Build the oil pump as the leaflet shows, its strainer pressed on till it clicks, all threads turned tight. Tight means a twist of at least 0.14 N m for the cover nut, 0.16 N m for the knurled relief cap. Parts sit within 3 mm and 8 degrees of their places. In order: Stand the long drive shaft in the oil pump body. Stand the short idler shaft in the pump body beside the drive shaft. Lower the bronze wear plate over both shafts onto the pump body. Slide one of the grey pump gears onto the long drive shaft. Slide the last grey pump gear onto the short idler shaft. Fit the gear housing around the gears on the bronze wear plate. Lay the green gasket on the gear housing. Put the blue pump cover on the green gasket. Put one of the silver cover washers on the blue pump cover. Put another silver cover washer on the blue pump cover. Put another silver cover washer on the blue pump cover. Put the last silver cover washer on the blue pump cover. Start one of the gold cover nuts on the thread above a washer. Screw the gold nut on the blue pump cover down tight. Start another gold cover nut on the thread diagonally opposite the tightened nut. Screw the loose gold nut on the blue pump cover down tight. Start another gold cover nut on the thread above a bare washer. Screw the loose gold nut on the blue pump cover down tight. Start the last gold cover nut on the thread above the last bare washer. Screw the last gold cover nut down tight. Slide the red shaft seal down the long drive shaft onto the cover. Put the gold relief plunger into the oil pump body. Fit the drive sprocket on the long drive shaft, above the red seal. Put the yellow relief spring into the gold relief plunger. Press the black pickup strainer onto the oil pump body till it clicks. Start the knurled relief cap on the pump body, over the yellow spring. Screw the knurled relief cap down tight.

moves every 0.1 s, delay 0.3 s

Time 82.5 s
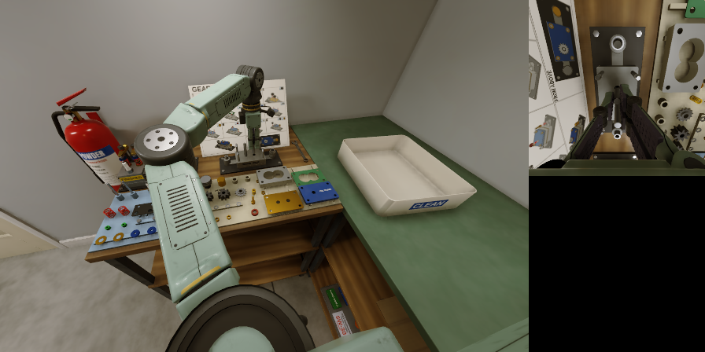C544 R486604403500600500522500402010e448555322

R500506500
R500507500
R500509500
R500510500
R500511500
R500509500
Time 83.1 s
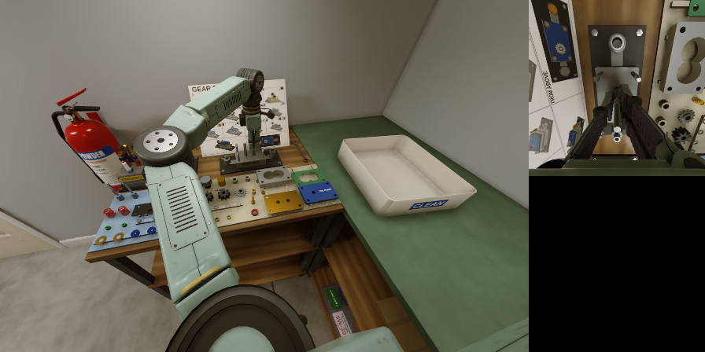C544 R486606403500600500522500402010e448557322

R500507500
R500505500
hold
hold
R500501500500500500540
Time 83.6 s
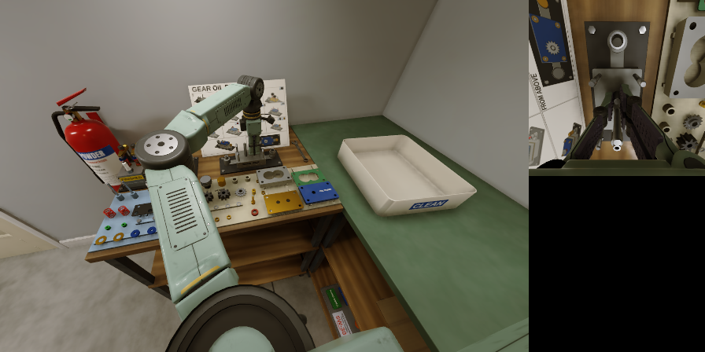C544 R486611403500600500522500402009e447559322

R500501500500500500540
R500500500500500500540
R500500500500500500540
R500500500500500500540
R500500500500500500540
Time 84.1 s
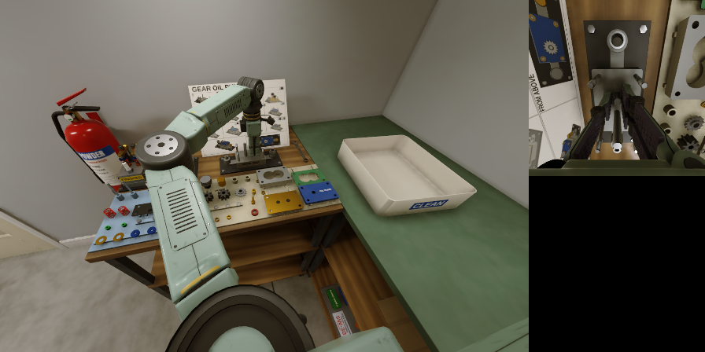C544 R486612403500600500522500402019e447559322

R500500500500500500540
R500500500500500500540
R500500500500500500534
hold
hold
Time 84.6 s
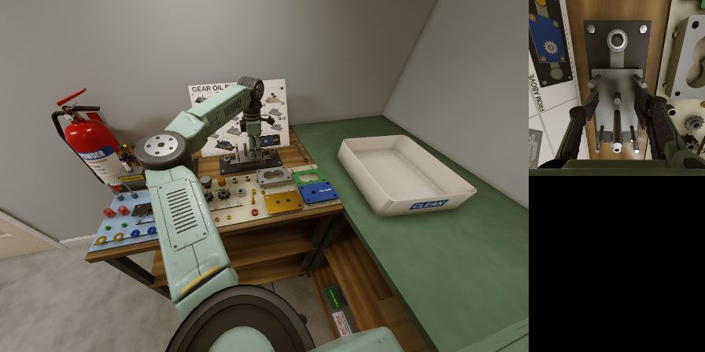C544 R486612403500600500522500402058e447559322

hold
R500498500
R500492500
R500483500
R501473499
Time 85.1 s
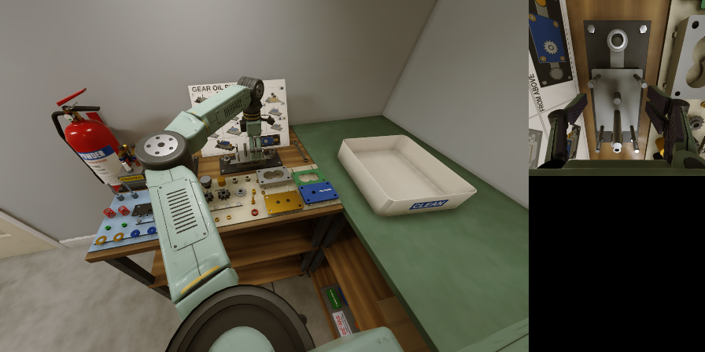C544 R486612403500600500522500402092e447559322

R502466496
R508470483
R515480468
R520491458
R522498453
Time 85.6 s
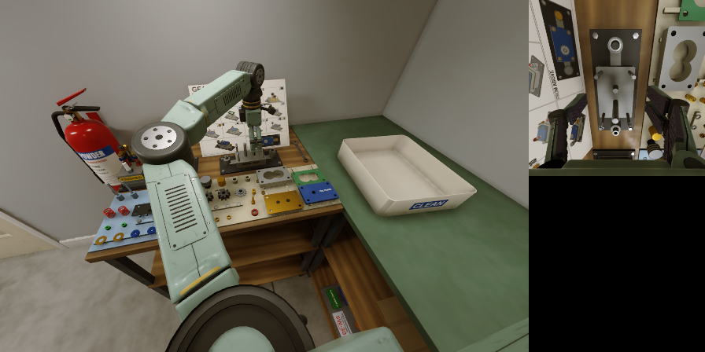C544 R487599401500600500522500402092e448554321

R522503451
R522506451
R523509451
R523512452
R522515453
